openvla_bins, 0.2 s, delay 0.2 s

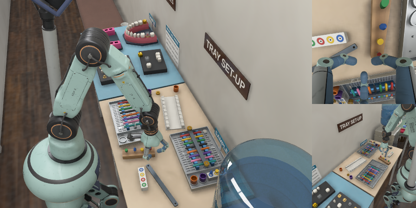R -14 217 1402, 4 71 70, 46 -64 62, 37, tips 0 -27 132, 23 13 133, -23 13 133. Base. Camera 1168, -2 -74 -67

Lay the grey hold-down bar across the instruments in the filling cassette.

132 143 118 126 148 149 68 128 128 128 128 128 128 128 128 128 128 128 128
